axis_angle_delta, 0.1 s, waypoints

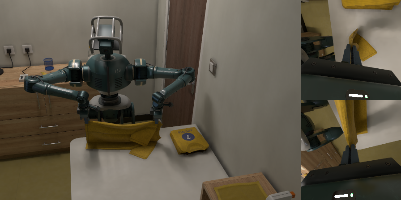R 302 -139 971, -24 2 -97, 97 -7 -24, 4. L 330 296 969, -24 2 -97, 97 -6 -24, 5. Base. Camera 1902 52 2077, -85 11 -51, 11 99 3

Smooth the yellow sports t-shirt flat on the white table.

right position: -0.8 0.2 0.7; rotation: -0.44 -0.90 -0.02 1.0; gripper: 0.0
left position: -0.8 0.2 0.7; rotation: -0.18 -0.98 0.05 0.9; gripper: 0.7
base: 0.0 0.0 0.0
